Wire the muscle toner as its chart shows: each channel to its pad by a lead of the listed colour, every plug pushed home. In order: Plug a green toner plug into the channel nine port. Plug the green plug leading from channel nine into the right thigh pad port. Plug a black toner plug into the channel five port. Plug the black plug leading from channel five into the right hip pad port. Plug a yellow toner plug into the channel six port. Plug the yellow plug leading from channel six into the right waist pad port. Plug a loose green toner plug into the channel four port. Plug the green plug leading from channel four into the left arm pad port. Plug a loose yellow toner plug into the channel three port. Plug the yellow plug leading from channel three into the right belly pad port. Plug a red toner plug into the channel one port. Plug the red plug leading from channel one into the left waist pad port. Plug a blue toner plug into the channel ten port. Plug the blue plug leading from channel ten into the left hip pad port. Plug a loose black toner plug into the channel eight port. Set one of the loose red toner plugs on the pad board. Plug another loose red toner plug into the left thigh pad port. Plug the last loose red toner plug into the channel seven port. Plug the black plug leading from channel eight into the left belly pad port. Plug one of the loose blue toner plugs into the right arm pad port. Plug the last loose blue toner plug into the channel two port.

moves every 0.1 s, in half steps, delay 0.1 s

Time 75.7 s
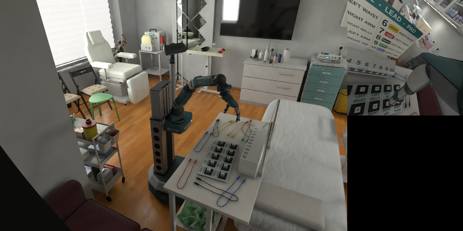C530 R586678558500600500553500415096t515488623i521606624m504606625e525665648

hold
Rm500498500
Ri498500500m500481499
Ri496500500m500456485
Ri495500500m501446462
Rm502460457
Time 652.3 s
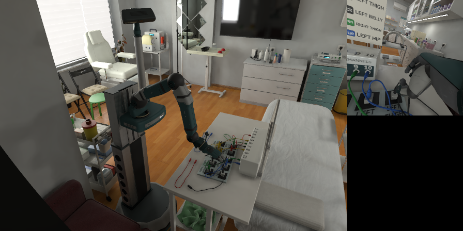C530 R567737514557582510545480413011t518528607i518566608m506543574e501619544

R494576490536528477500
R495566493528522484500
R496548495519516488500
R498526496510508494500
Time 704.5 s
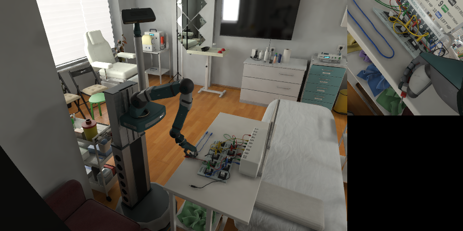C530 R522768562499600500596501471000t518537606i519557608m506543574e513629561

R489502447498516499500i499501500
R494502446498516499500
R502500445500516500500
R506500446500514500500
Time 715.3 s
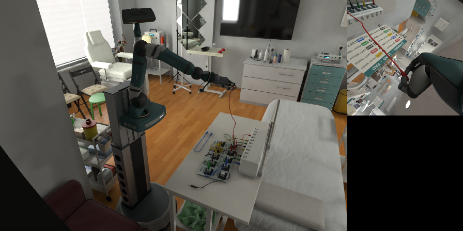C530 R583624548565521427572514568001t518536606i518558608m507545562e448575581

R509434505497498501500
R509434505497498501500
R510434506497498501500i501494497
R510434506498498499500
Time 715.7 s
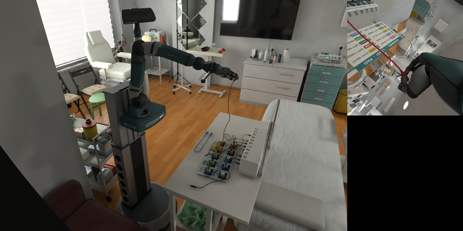C530 R585610549566520428571516569001t518536606i518558608m507545562e446575582

R508438507498498499500
R506446506497498501500
R507454504497498501500
R505462503
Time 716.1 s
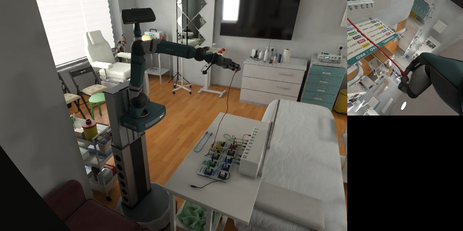C530 R587598550567519428570517569001t518536606i518558608m507545562e446575582

R503470502
R502482501
hold
hold
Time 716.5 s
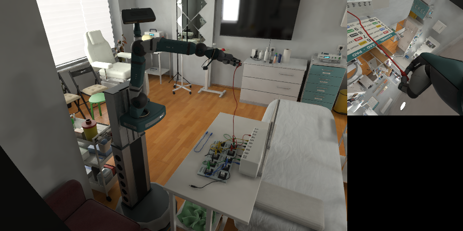C530 R588594551567519428570517570001t518536606i518558608m507545562e446575582

R500500500
hold
hold
hold
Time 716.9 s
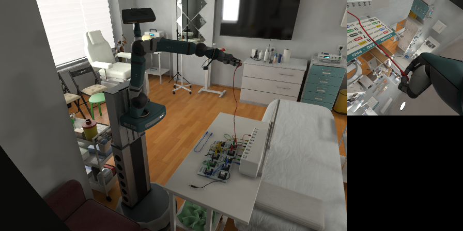C530 R588594551567519428570517570001t518536606i518558608m507545562e446575582

hold
hold
hold
hold
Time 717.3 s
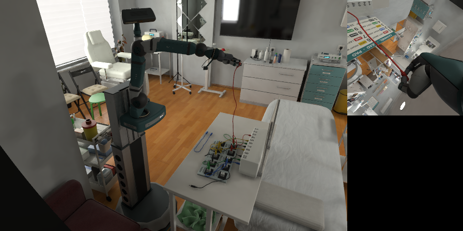C530 R588594551567519428570517570001t518536606i518558608m507545562e446575582

hold
hold
R484500500500500507500
R468500500500500516500
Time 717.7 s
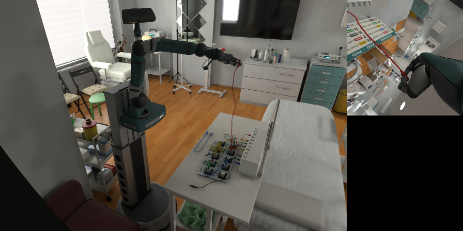C530 R587594551567520428569518570001t518536606i518558608m507545562e445575582

R456500500500500521500
R452502502501500522500t501508496i501493496
R448502502502500524500t502509495i502491495
R443502502502500529500t502510495i502490495
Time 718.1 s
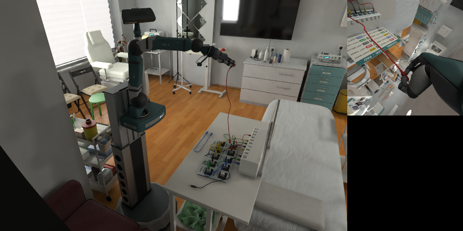C530 R576595551563531429565529570001t518536606i518558608m507545562e439575583

R437502501503500532500t501511494i502489494
R433502500503500534500t501513493i502488493
R432504502505500535500
R432502502505500535500
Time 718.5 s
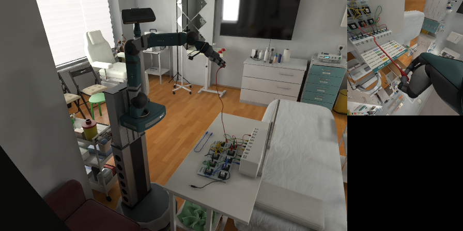C530 R562596552554546429557542571000t518536606i518557608m507545562e434575584

R432504502503500534500
R433504503504500533500
R438502503504500533500
R445502503504500530500
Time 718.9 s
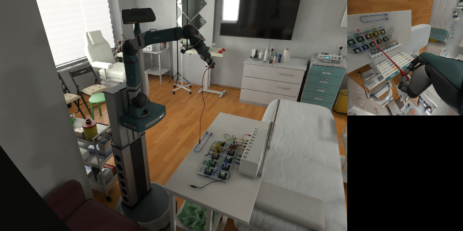C530 R547597553542559431545552572000t518536606i518557608m507545562e432575584

R451504504504500525500
R456502504503500523500
R461502503502500520500
R467502502503500518500
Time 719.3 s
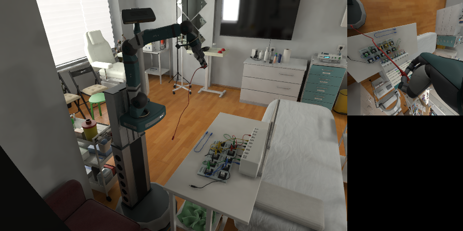C530 R537598555533566433536557574000t518536606i518557608m507545562e431575584

R474502501503500515500t501511494i502490494
R480506502502500513500t501509495i502491495
R487524499501500510500t501508496i502492496
R494546499502502508500t501505498i501495497
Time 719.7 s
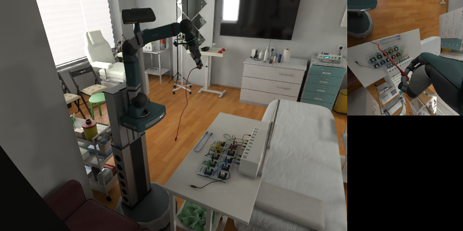C530 R532601555527570434530559575000t518536606i519558608m507545562e431575585

R498556496503504506500
R498560496503506506500
R497562498503504506500
R497562498503504506500i501494497
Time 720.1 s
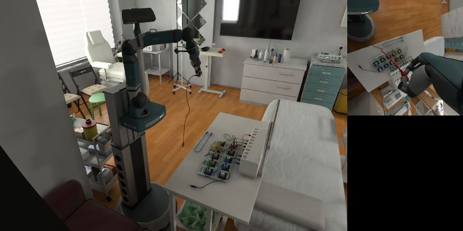C530 R532614554521573434529559575001t518536606i519558608m507545562e430575585

R496562495503506506500t500507496i501493496
R496562491504510505500t500506497i501494497
R493562480503514502500
R489560471503518502500t501506497
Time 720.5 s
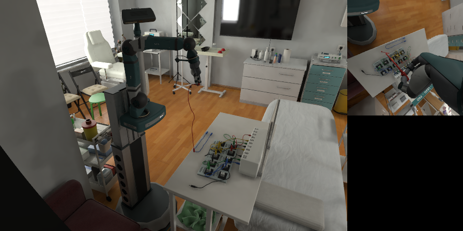C530 R530627552513575435533559574001t518536606i518558608m507545562e431575585

R487558467503520499500t501507496i501492496
R486560464503522499500t501509495i502491495
R485560461503522499500t501510495i502490495
R485560461504522498500t501511494i502489494
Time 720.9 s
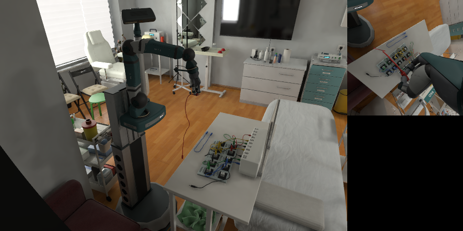C530 R527640544503576435544557569000t518536606i519558608m507545562e432575585

R486560460503526495500t501512493i502488493
R487562455502530492500
R491566448503536488500
R493568445503540483500
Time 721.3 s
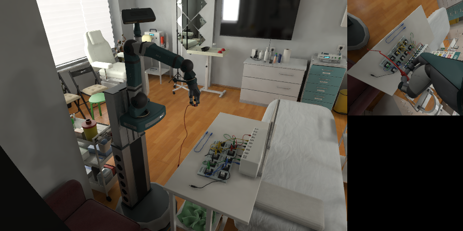C530 R524654535493578438562552558000t518536606i518557608m507545562e435575584

R494568443502540480500
R492566442500542479500
R489566443501542478500
R487566442501542478500
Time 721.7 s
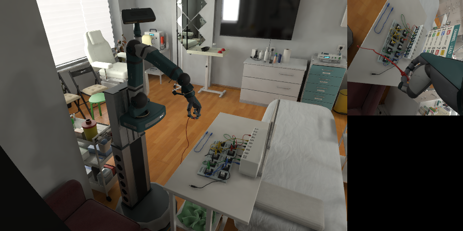C530 R522669523486581443584540536000t518536606i518557608m507545562e440575582

R486564444502538480500
R486560448502536480500
R487548458500528484500
R490534469500520488500
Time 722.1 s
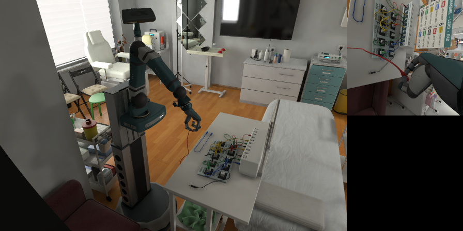C530 R519682513483584448595528513000t518536606i518557608m507545562e446575576

R494518483500510493500
R497506494499504497500t501510495i502490494
Rt501506497i502493496
Rt500505498i501494497
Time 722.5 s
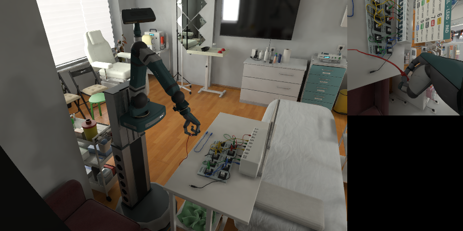C530 R519684511483584449596525508000t518536606i519558608m507545562e447576575

hold
hold
hold
hold
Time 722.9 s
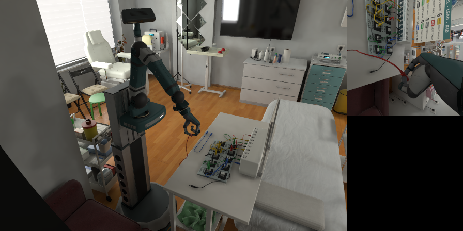C530 R519684511483584449596525509001t518536606i518557608m507545562e447576575

hold
hold
hold
R504480505500496500500
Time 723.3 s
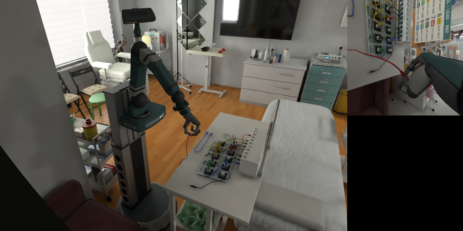C530 R519684511483584449596525509001t518536606i518557608m507545562e447576575

R508460509501494503500
R510446515501492503500
R512442516500492504500
R513438517501490505500
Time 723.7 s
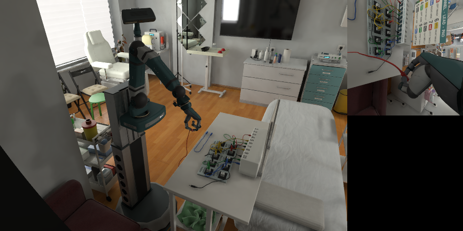C530 R521674513484584448595527514001t518536606i518557608m507545562e442575579

R514438515501490505500
R513438517501492505500t501506497
R512440516501492505500
R512440516500490504500
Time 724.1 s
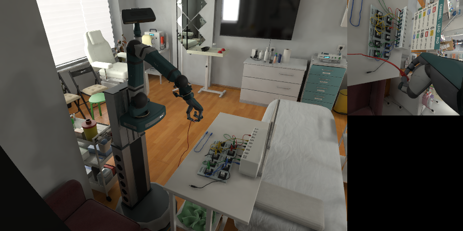C530 R523660517484583447593531520001t518536606i518557608m507545562e438574582

R513440517500490504500
R515440518501490503500
R517444519501490503500
R518446520499490502500
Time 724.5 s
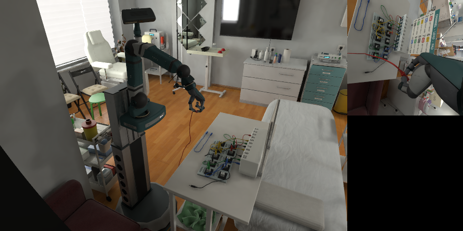C530 R526648521486583446590533527001t518536606i518557608m507545562e436574584

R520448521499488502500
R522450522499488502500
R524454523497488501500
R525456524498486499500
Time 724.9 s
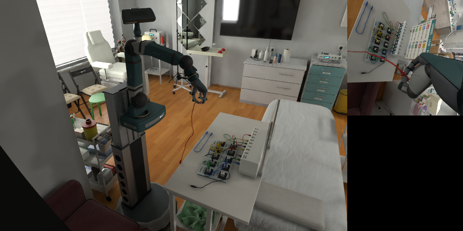C530 R531637525490582443587535535001t518536606i518557608m507545562e436574584

R526456527497486498500
R526458527497488498500
R526460527498488499500
R524462526498488499500
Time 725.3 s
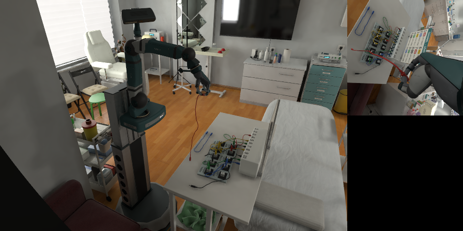C530 R537628530496580441584535542001t518536606i518557608m507545562e436574584

R521464524498488499500
R517470522498490499500
R517474519498492499500
R513480514498494499500
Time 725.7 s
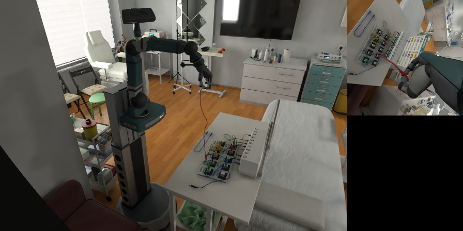C530 R541621534501579439581535548001t518536606i518557608m507545562e437574583

R509484512498494499500
hold
hold
hold
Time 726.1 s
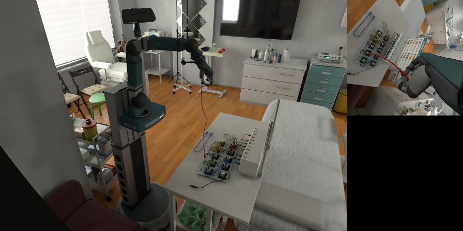C530 R542619536503579439579535549001t518536606i518557608m507545562e437574583

hold
hold
hold
hold
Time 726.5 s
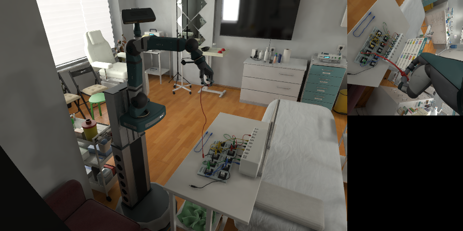C530 R542619536503579439580535549001t518536606i518557608m507545562e437574583

hold
hold
R496486502
R492474507
